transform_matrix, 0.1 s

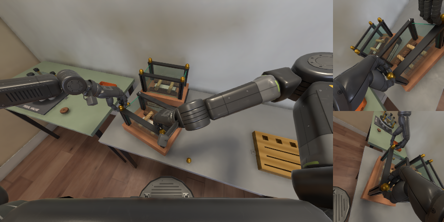R 310 16 214, -1 0 -100, 68 73 0, 18, tips 14 29 124, 21 65 125, 4 58 125, -13 57 121, -28 58 109. L 444 232 216, 0 0 -100, -66 75 0, 17, tips 19 -31 124, 21 -65 126, 3 -62 125, -12 -58 122, -28 -60 109. Base. Head 0 51. Camera 69 2 656, 62 0 -78, 0 -100 0
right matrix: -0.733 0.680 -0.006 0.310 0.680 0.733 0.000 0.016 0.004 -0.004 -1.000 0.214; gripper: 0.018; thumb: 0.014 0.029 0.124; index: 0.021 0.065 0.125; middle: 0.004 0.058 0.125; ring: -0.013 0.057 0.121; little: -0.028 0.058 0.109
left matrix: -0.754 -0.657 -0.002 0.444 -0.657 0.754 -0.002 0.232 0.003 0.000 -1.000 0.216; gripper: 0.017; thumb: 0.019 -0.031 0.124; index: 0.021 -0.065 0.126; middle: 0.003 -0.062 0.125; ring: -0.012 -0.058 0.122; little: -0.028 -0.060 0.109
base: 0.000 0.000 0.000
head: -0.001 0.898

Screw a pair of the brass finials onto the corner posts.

right matrix: -0.576 0.817 -0.007 0.310 0.817 0.576 0.000 0.016 0.004 -0.005 -1.000 0.215; gripper: 0.000; thumb: 0.018 0.056 0.114; index: 0.020 0.051 0.121; middle: 0.005 0.051 0.122; ring: -0.013 0.056 0.121; little: -0.028 0.059 0.109
left matrix: -0.874 -0.486 -0.004 0.444 -0.486 0.874 -0.003 0.231 0.005 -0.001 -1.000 0.216; gripper: 0.001; thumb: 0.016 -0.055 0.115; index: 0.021 -0.047 0.120; middle: 0.005 -0.056 0.122; little: -0.028 -0.061 0.109
head: 0.000 0.897
